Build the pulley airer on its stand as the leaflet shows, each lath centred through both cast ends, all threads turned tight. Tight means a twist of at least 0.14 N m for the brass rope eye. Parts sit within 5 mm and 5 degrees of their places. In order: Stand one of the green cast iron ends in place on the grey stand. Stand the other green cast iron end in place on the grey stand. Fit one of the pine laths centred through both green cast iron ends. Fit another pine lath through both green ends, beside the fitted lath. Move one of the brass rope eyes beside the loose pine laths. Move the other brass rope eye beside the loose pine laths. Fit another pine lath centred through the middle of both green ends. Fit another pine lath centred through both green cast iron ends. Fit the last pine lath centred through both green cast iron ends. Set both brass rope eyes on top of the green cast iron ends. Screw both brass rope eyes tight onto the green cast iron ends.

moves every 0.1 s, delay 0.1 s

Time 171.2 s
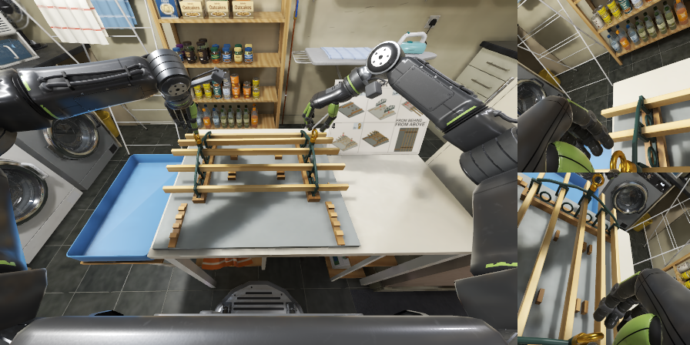C550 R546585371499600501401499517023t515528625i521566626m504565625r487566622l472568609e596553304 L446585371500600499561499421022t515472624i521435625m504434625r487434622l473432609e403532303 E500550

R499502498500474499500 L499502498499452501500e542500521
R499500498500486499500 L500503497499463500500e535497515
L500503498499475500500e527494509
L500501498500486500500
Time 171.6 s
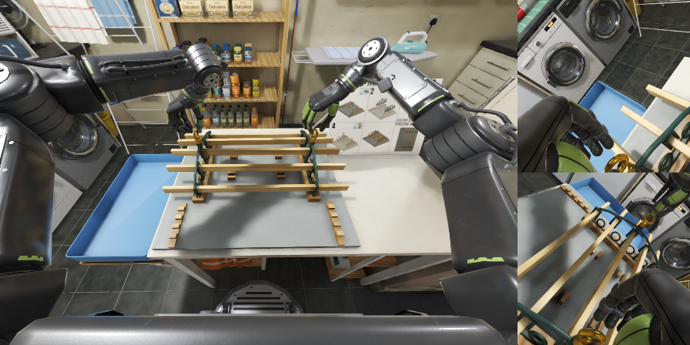C550 R546586370500600500401500484023t515528625i521566626m504565625r487566622l472568609e589552308 L446586370500600500596500473022t515472624i521435625m504434625r487434622l473432609e418530309 E500550

R500499498501500500500
hold
R500499499500500500500
hold
